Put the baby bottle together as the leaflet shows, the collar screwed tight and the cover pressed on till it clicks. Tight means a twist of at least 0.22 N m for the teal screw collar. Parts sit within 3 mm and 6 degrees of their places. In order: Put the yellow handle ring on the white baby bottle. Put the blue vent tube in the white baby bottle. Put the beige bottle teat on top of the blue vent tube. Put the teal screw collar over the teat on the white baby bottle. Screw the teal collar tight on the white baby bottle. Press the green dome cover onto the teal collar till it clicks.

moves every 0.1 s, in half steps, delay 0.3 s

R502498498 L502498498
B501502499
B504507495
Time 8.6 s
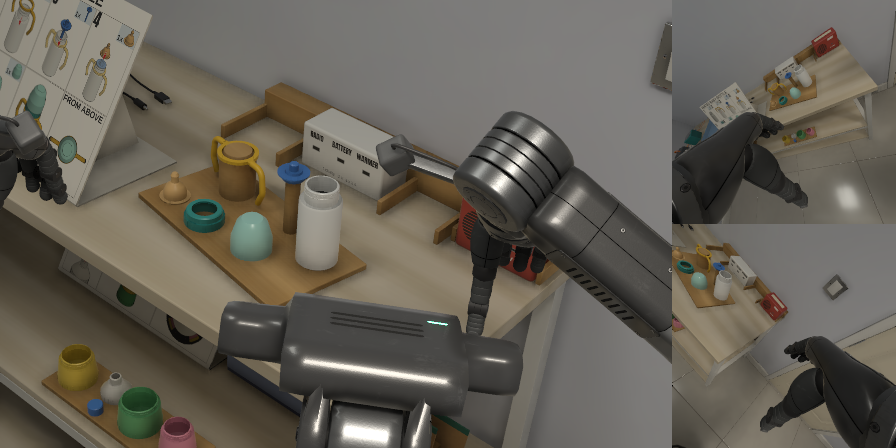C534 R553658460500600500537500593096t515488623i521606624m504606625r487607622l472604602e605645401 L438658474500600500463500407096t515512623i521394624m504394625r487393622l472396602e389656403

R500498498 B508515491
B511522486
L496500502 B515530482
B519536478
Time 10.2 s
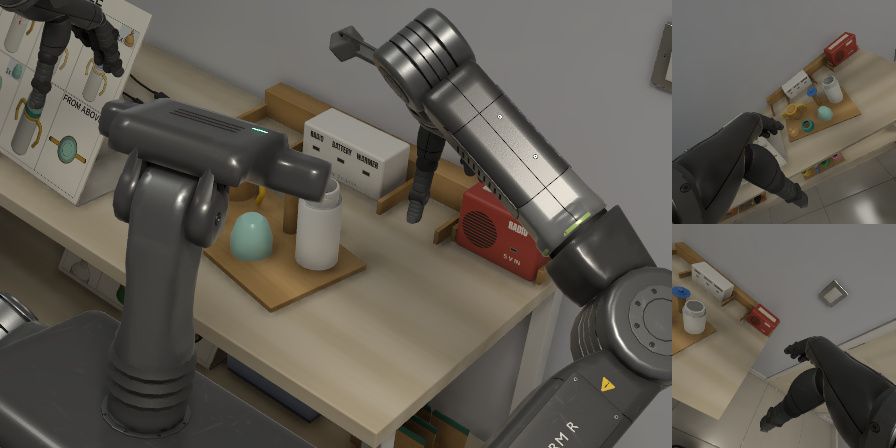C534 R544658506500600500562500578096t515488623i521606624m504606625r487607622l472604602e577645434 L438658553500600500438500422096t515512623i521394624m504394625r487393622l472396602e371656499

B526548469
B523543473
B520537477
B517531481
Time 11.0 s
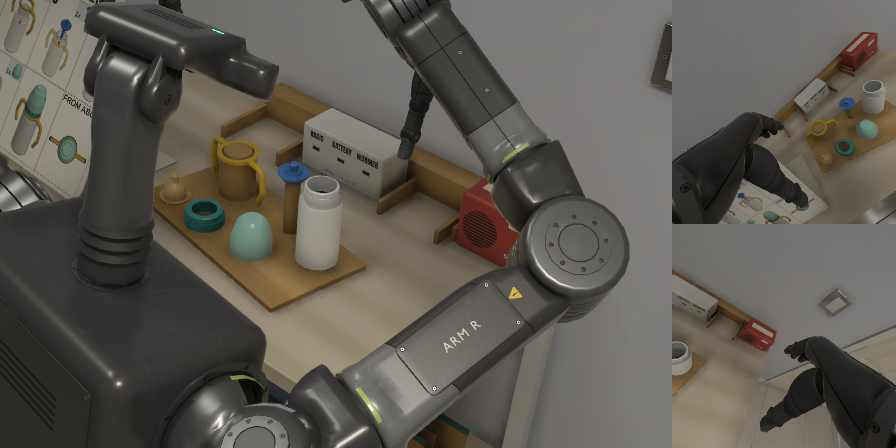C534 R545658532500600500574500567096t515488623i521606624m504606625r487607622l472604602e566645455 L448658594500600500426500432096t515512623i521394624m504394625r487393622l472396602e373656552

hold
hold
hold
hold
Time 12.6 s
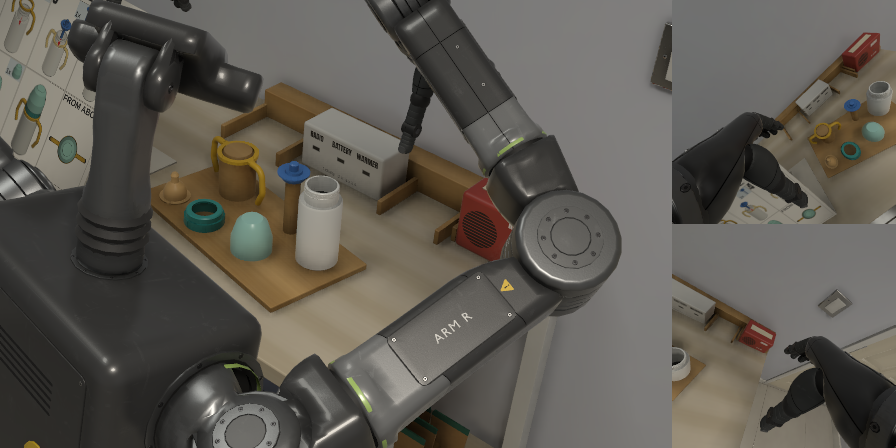C534 R545658533500600500575500567096t515488623i521606624m504606625r487607622l472604602e565645457 L449658597500600500425500433096t515512623i521394624m504394625r487393622l472396602e373656556

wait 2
Li501500500r500516501l500505502
Li502500500m501500500r500543492l502529507
Li502500500m502500500r502562465l506558491
Lr503547448l507558463
Ll505532455
Ll501507468
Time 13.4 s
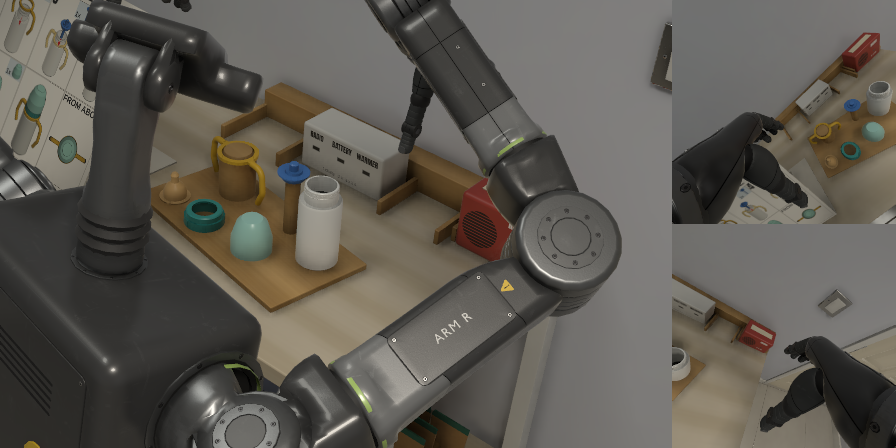C534 R545658533500600500575500567096t515488623i521606624m504606625r487607622l472604602e565645457 L449658597500600500425500433096t515512623i522395624m505394625r487426618l473415608e373656556

Ll500500490
Rt500501501i500499501m500498500r500498500l500499501 Lt500499500i500505501m500502500r500499496l500499495
R491514498509504504500t500507501i500493501m500493500r500493500l500495503e508500492 L511516501500498500500t500493501i500510501m500507500
R478538502519508509500t500509501i500493501m500488500r500488500l500492504e518502476 L526540505500494500500t500489501i501514501m500512500
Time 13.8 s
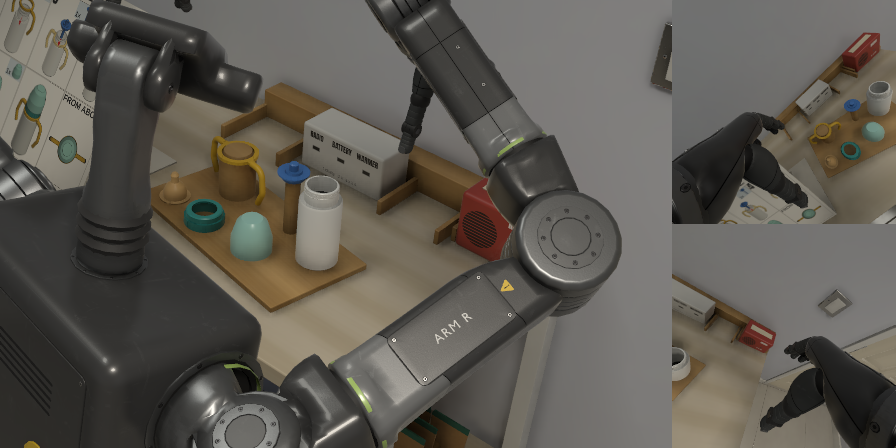C534 R545658533500600500575500567096t515488623i521606624m504606625r487607622l472604602e565645457 L449658597500600500425500433096t515512623i523394624m506394625r490460570l479462563e373656556

R466566505536516517500t500508501i500493501m500490500l500492504e528520467 L547572512500490500500t500487501i501505500m500512500r500500499e504512507
R457586508551522525500t500506500i500495500m500495500r500495500l500498501e536552471 L561594518500484500500t500494500i500504500m500505500e512512513
R452594507560526529500t500503500i500499500m500499500l500498501 L571610522502478499500t500498500i500499500
R452592507563526530500t500514501i500494501m500496500r500499500 L575614522502476499500t500492501i500506500m500504500r500500499l501500499
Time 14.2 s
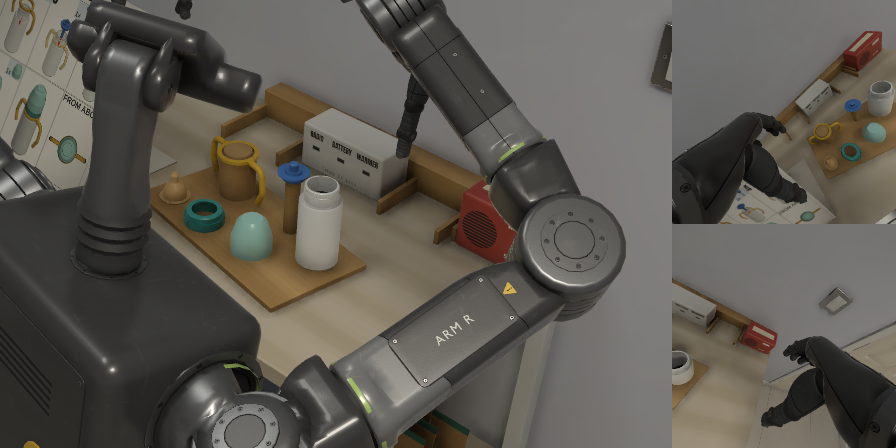C534 R542663534497600508577497564087t515496624i521599625m504597625r488597622l472598606e568646453 L452663598500600500427500432083t515503624i524407626m506403625r490459567l478461560e374657557

R452588507563526532500t500502500i500500499m500499500 L573614523502476499500t500498500i500501500m500501500l501500500
R452588507563526532500t500498500i500498500 L573614523500478500500t500495500i500501500m500502500
R450592508563526532500e495634518 L568608520499480498500t500502500
R451592510563526530500 L561596518501484498500t500502500
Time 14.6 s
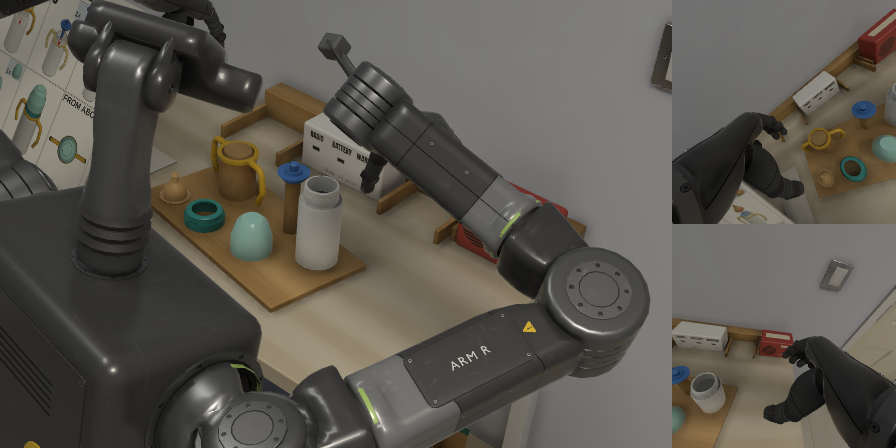C534 R533681538485587547588490547072t515505625i521593626m504592625r488594622l472595607e575664451 L466685602499600500437499422071t515496625i524410626m506408625r490460566l479461559e379652559

R447592511558526529500 L543572511
R447588513553522526500e440666517 L522550504501494498500
R457570510541516520500e438652501 L506524500501498498500
R472550504526512511500e445618491
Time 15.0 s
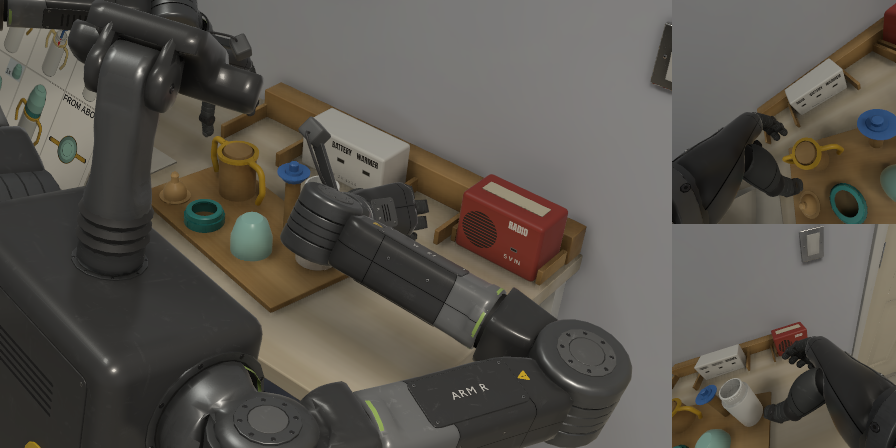C534 R523698541481556581596493527077t515501625i521593626m504593625r488594622l472595607e571690455 L478705607499600499447499415072t515496625i524410626m506409625r490460566l479461559e392642564

R487522499514506504500e469560492
hold
R502500499502500501500
R502498499
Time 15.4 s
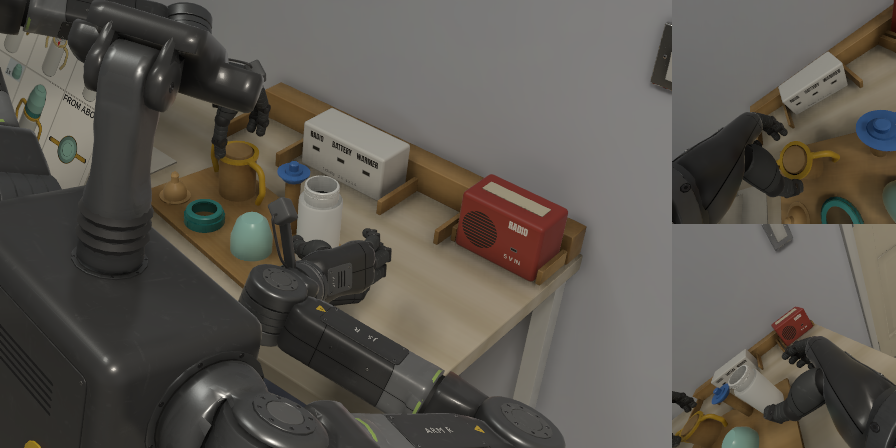C534 R516710544485532593599499516078t515501625i521593626m504593625r488594622l472595607e561713455 L480710607500600500448500414072t515497625i524410626m506409625r490460566l479461559e393643565

hold
hold
hold
hold
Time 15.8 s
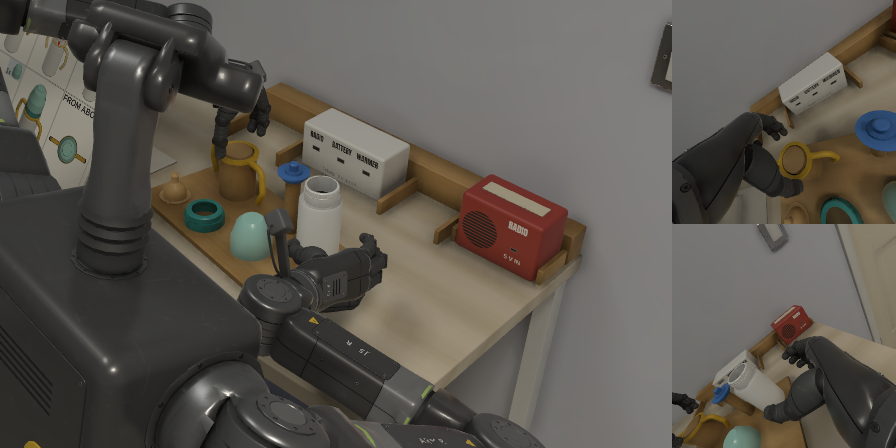C534 R516710544485531594599500516078t515501625i521593626m504593625r488594622l472595607e561714454 L480710607500600500448500414072t515497625i524410626m506409625r490460566l479461559e393643565

hold
R501496496 L499494496
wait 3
L501516496i500501500m500502500
L503530495t500494500i500506500m500507500
L503528495t500489500i500511500m500511500
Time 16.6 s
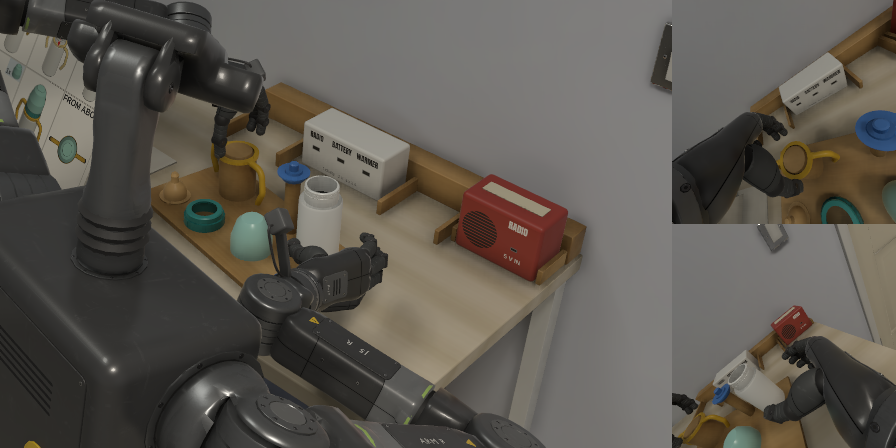C534 R516710544485531594599500516078t515501625i521593626m504593625r488594622l472595607e561714454 L480710607500600500448500414072t515497625i524410626m506409625r490460566l479461559e393643565

L501510496t500499500i499500500m500501500
Lt500494500i500502500m500503500r500500499l500500499
Lt501488499i500505500m500505499r500500497l500500497
Lt501484498i500508499m500508498
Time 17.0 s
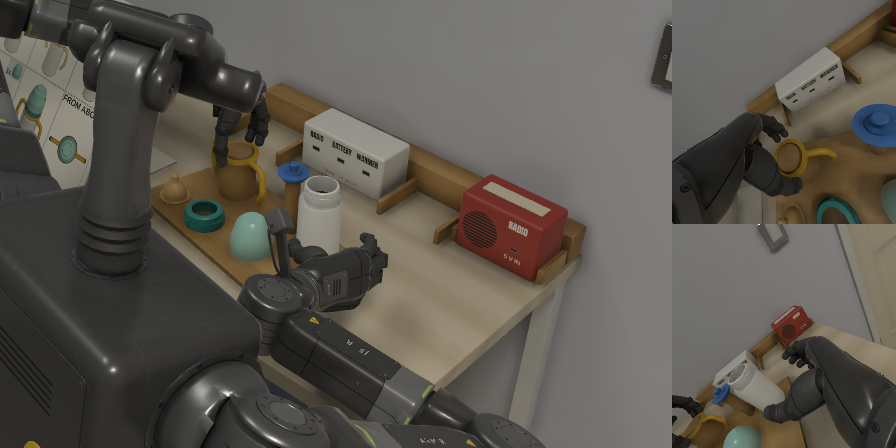C534 R516710544485531594599500516078t515501625i521593626m504593625r488594622l472595607e561714454 L480715607500600499448500414058t515490625i524417626m506417625r490460566l479461559e394644566

Lm500507499r500500497l501500497
Lt500484498i499509499m500509499r500500497
Ll500500498
Lr500500497l500500498
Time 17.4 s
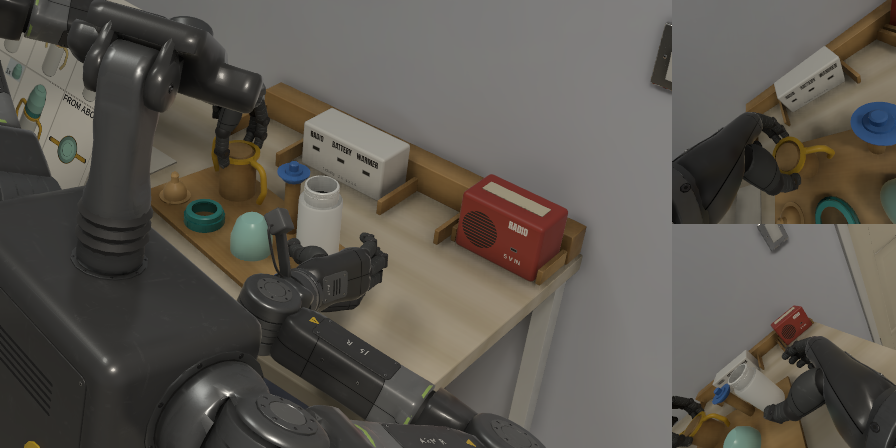C534 R516710544485531594599500516078t515501625i521593626m504593625r488594622l472595607e561714454 L480715606500600500448500414055t515488624i524417625m506418625r490460563l479461557e394644566

L499482498t501484498l500500498
L499456498500504500500r500499497l500499498
L501418498500514500500
L501388496501530502500
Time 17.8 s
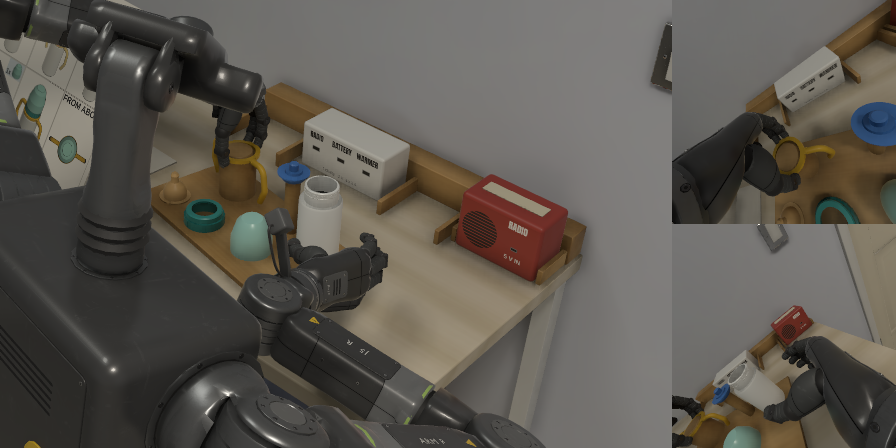C534 R516710544485531594599500516078t515501625i521593626m504593625r488594622l472595607e561714454 L480715606500600500448500414055t515488624i524418625m506418625r491460560l479460554e394644565

L513380482500540500500r499499498l500499499
L534396457500540500500
L558426427500538500500
L577450403500540500500r500498499l500499499
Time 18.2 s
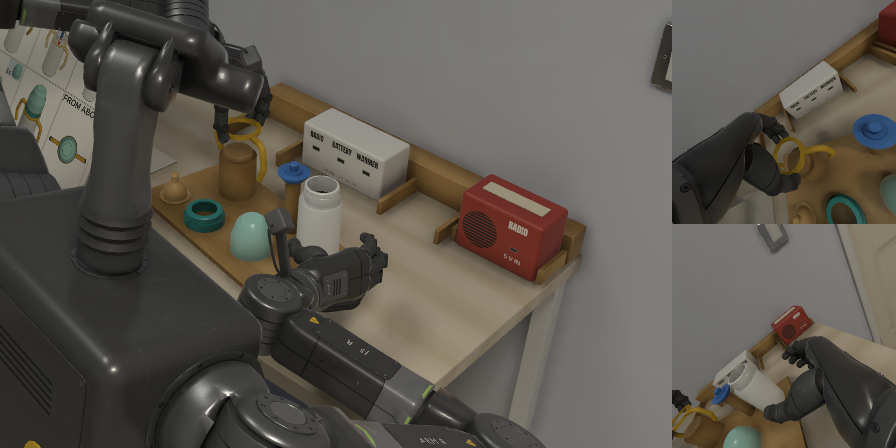C534 R516710544485531594599500516078t515501625i521593626m504593625r488594622l472595607e561714454 L480699606500600500438500422055t515488624i524418625m506418625r491459558l479459552e390641562

L587466390500544500500
L591472387498544501500
L586474392498538499500
L577478403499532498500
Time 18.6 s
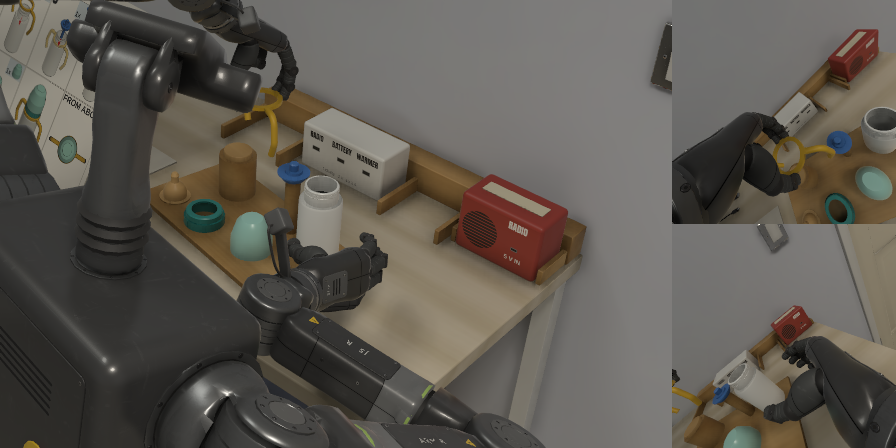C534 R516710544485531594599500516078t515501625i521593626m504593625r488594622l472595607e561714454 L492685592500600500419500441055t515488624i524418625m506418625r490457556l478458551e397633561

L561482420499524498500
L541488447499514498500
L523492471498506499500
L509496487
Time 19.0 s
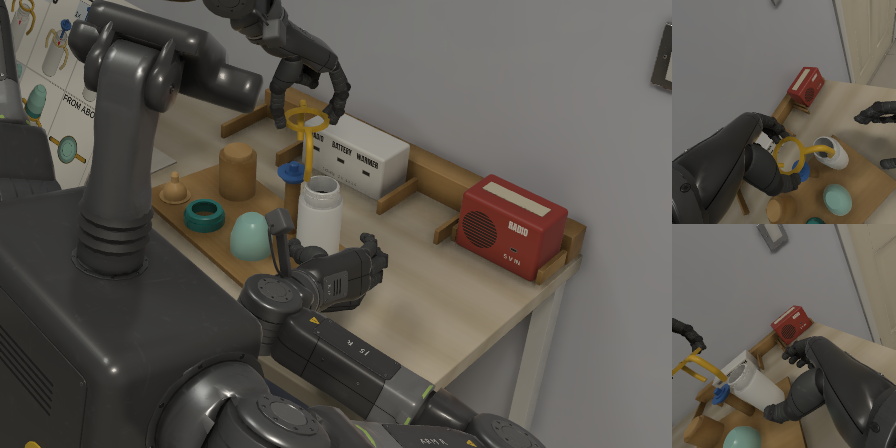C534 R516710544485531594599500516078t515501625i521593626m504593625r488594622l472595607e561714454 L508681572499600500407499463055t515488624i524418625m506418625r490457556l478458551e408625560

hold
hold
hold
hold
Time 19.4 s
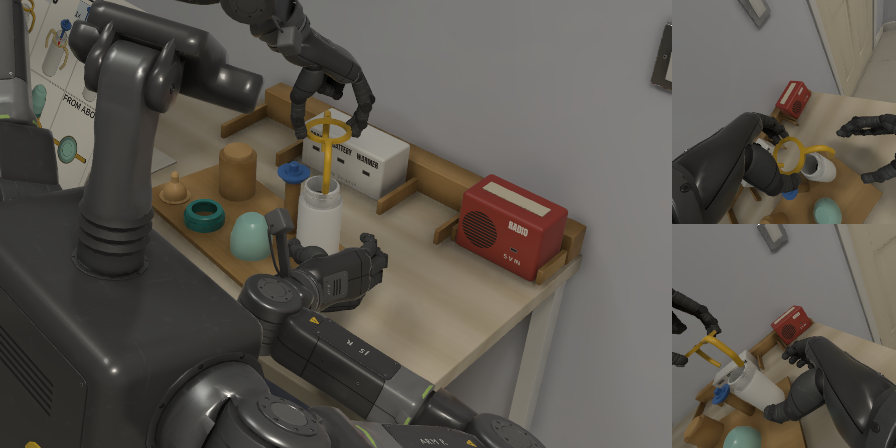C534 R516710544485531594599500516078t515501625i521593626m504593625r488594622l472595607e561714454 L512680567500600499406499467055t515488624i524418625m506418625r490457556l478458551e411624560

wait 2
L495520497501500498500
L493544498502500493500
L491564496505500488500e480528516
L491566496504500484500e478532517
L492560494504500486500
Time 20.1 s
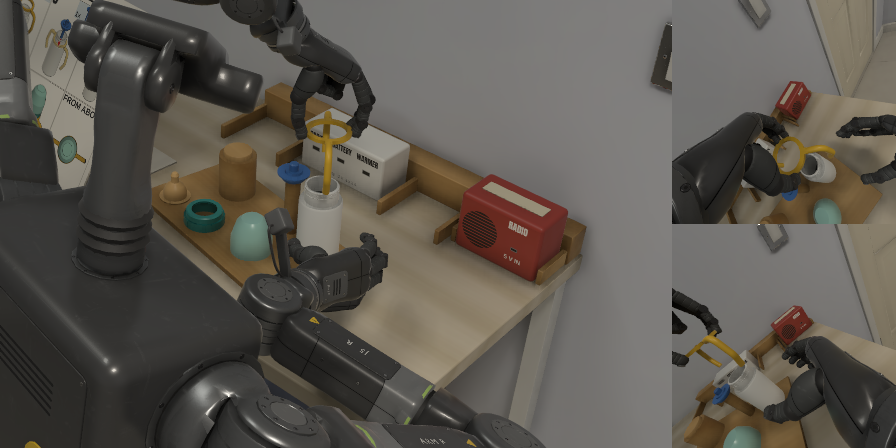C534 R516710544485531594599500516078t515501625i521593626m504593625r488594622l472595607e561714454 L512682567501600499406501467055t515488624i524418625m506418625r490457556l478458551e410625561

L495546495503500489500
L499522496
hold
hold
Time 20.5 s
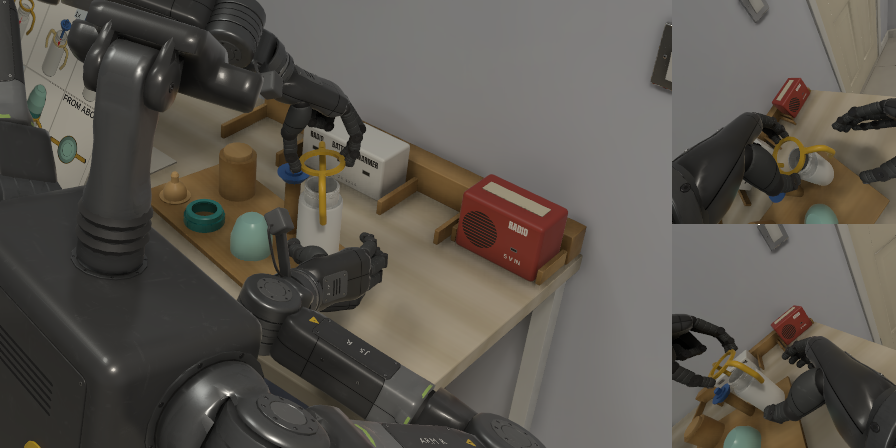C534 R516710544485531594599500516078t515501625i521593626m504593625r488594622l472595607e561714454 L510695567510599502406510467055t515488624i524418625m506418625r490457556l478458551e407630563

hold
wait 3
L498508499501500496500
L495516497501500489500
L497518497
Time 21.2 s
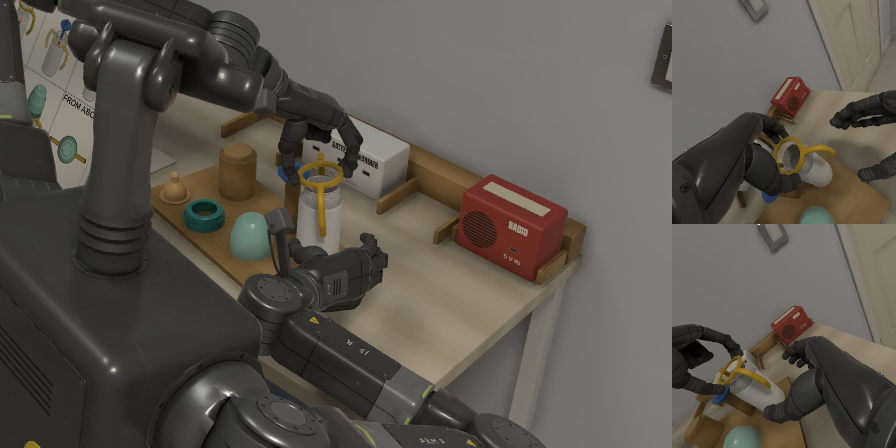C534 R516710544485531594599500516078t515501625i521593626m504593625r488594622l472595607e561714454 L510697567512599502406512467055t515488624i524418625m506418625r490457556l478458551e406630563

L503508495501500496500
L507504496
L507504496
L504504499502500506500
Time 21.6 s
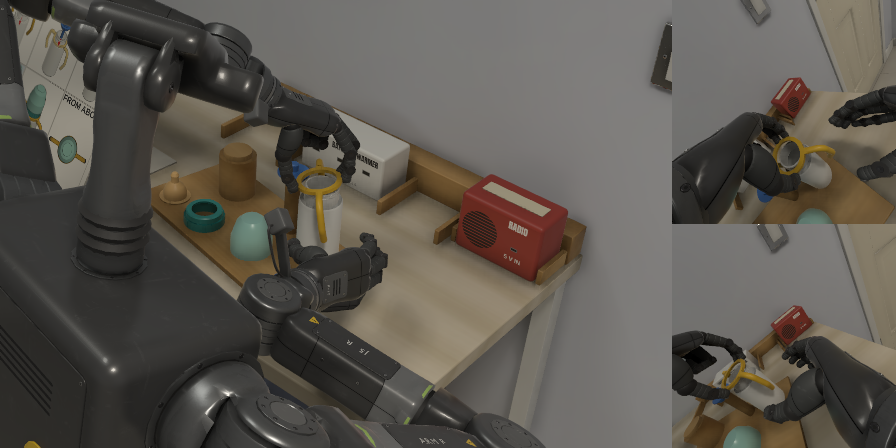C534 R516710544485531594599500516078t515501625i521593626m504593625r488594622l472595607e561714454 L510700567516599502407516467055t515488624i524418625m506418625r490457556l478458551e405633565

L501506498499500513500
L501508498500500521500
L503512497499500525500
L503508497499500519500
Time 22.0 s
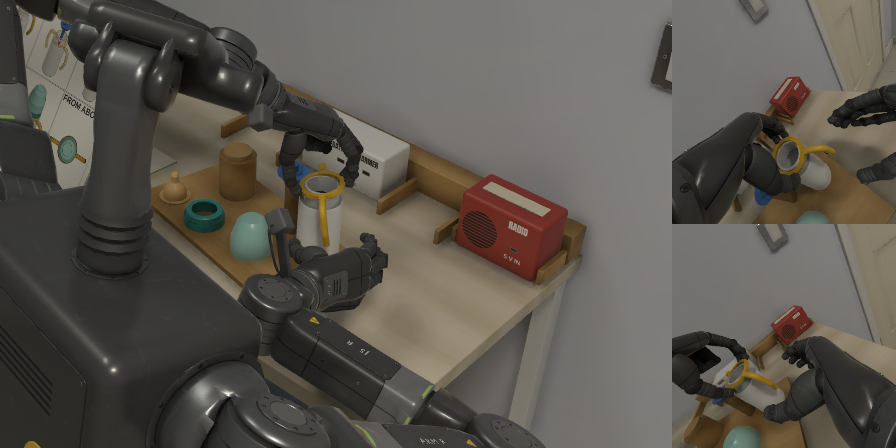C534 R516710544485531594599500516078t515501625i521593626m504593625r488594622l472595607e561714454 L511701567513599502406513467055t515488624i524418625m506418625r490457556l478458551e408631564

hold
hold
hold
hold
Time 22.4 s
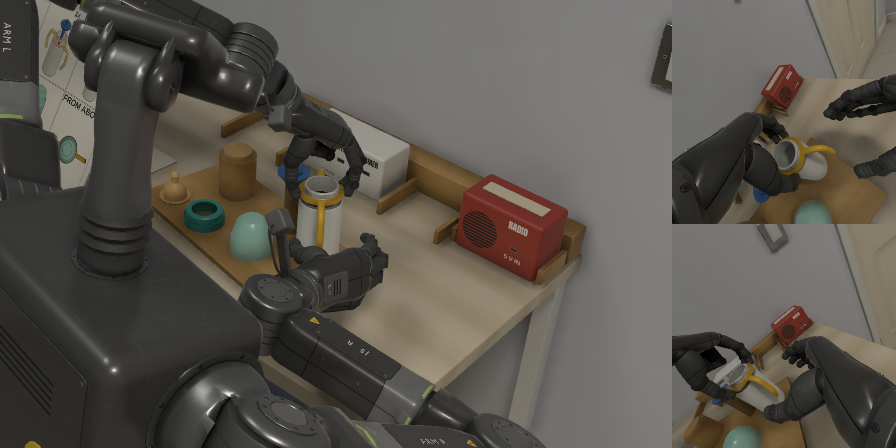C534 R516710544485531594599500516078t515501625i521593626m504593625r488594622l472595607e561714454 L511703567501600502405501467055t515488624i524418625m506418625r490457556l478458551e414627564

hold
L499502498
L499508498502500501500t502488499i499507500m500507499
L499508496t501496500i500502500m500502500
L499506496t500501500i500499500m500499500
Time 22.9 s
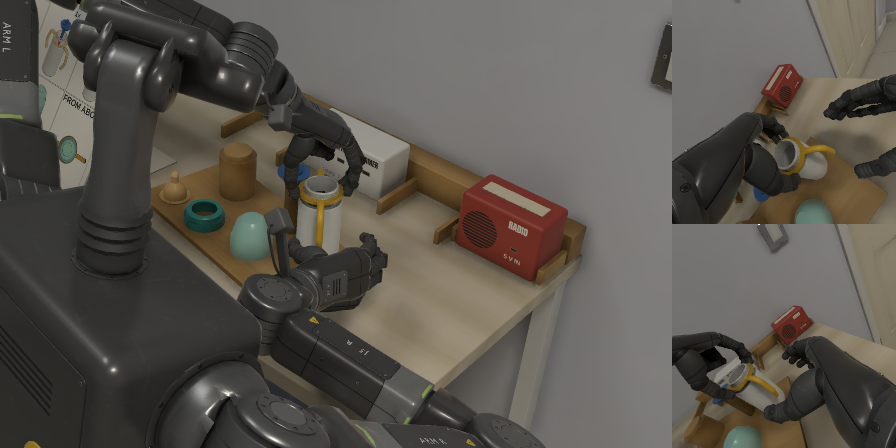C534 R516710544485531594599500516078t515501625i521593626m504593625r488594622l472595607e561714454 L511703567501600502406501467055t515488624i524418625m506418625r490457556l478458551e414628564

Lt499501500i500499500m500499500
Lt499501500i500498500m500498500
Lt499502500i500498500m500498500
Lt500504500i500496500m500496500
